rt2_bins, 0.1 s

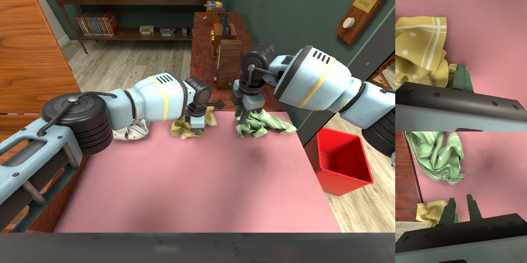R 572 -150 120, 0 1 -100, -97 -26 -1, 26. L 589 -1 14, 1 -2 -100, -100 0 -1, 0. Base. Head 0 52. Camera 183 0 537, 62 0 -79, 0 -100 0

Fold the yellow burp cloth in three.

0 128 128 128 128 128 128 194 128 128 133 128 128 128 255 128 128 128 128 128
